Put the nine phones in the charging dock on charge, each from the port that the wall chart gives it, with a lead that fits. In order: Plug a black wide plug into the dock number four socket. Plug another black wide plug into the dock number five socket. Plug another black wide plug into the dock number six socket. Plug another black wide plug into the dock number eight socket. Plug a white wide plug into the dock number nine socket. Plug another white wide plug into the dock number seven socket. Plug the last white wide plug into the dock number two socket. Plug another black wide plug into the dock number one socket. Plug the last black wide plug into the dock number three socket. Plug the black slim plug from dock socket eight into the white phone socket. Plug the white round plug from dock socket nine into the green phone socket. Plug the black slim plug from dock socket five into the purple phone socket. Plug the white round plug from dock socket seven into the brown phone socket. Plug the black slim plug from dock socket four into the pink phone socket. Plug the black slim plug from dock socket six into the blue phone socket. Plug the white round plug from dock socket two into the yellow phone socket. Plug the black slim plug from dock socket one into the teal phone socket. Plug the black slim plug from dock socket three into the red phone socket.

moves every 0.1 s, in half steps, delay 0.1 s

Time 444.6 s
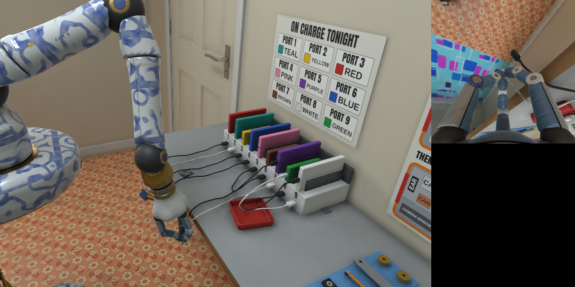C528 R484653407524597503587478544002t500496646i511505647m491504647e452520436

R508436492497472520500e477448471
R508438494497472520500e476470514
R508440494494470521500
R510442494493466519500
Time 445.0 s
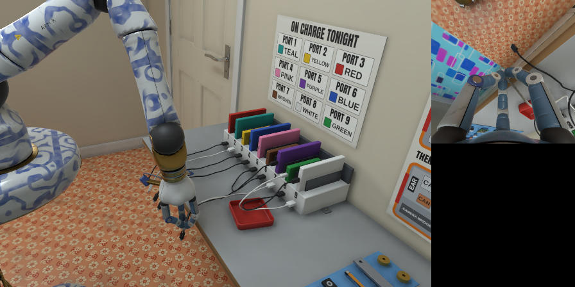C528 R486640406510599504578490562002t500496646i511505647m491504647e447508430

R512448495492464514500
R513454497491464510500
R515458498490464508500
R517460498488464505500
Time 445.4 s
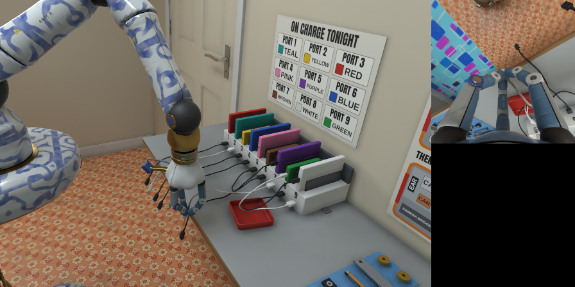C528 R488629405501600500560500580002t500496646i511505647m491504647e443506436

R517462498490464506500
R517462498490464506500
R515462498490464506500
R515462500488464505500e487496517
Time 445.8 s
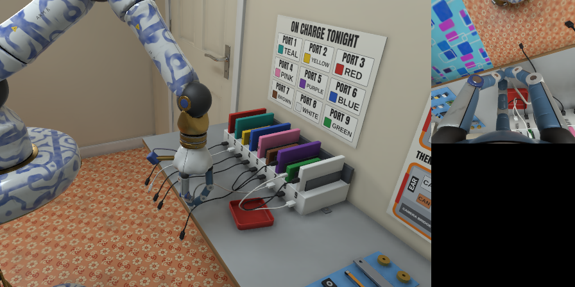C528 R492621405498600492536508593002t500496646i511505647m491504647e440504439

R516464500489464503500e487496517
R515468504491464504500
R517472507489464501500
R515478512488464499500
